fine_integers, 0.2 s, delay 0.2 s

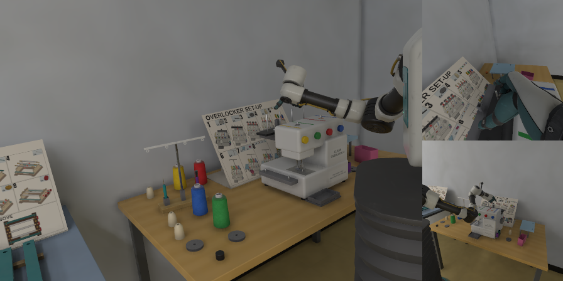R 460 -657 1059, 61 -36 -70, -51 -86 0, 65, tips 15 -8 124, 15 100 126, 6 44 74, -10 40 66, -21 40 59. Base. Camera 145 688 1277, 44 -86 -25, -90 -43 -10
46010,-65709,105946,26333,-7186,11006,6506,1457,-827,12370,1515,10003,12552,608,4354,7434,-1032,4018,6604,-2131,3957,5945,0,0,0

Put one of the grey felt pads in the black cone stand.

45984,-65782,108256,26335,-7180,10993,6513,1529,-870,12412,1521,10174,12510,609,4392,7427,-1038,4018,6596,-2179,3944,5907,1,2,0
